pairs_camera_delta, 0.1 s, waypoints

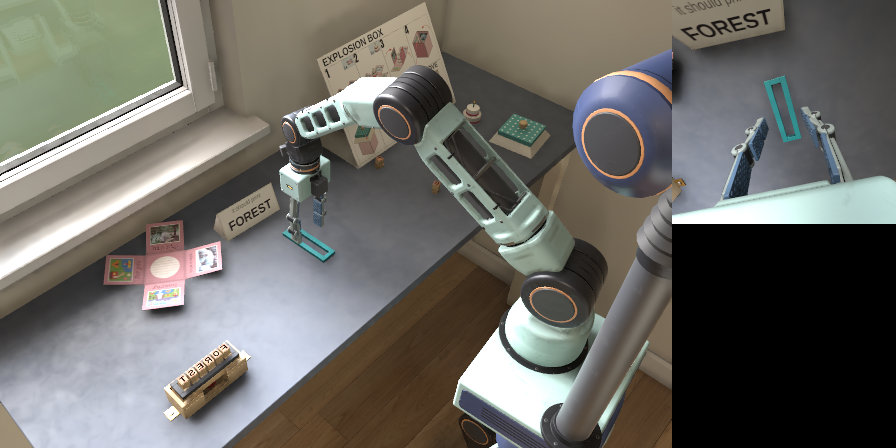R -64 5 1466, 0 70 71, 67 -53 52, 60. Base. Camera 1108, 0 -70 -71

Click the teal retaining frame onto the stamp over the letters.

position x=+0 y=+5 z=+5 grip=-9 | base forward=+0 left=+0 turn_left=+0.0
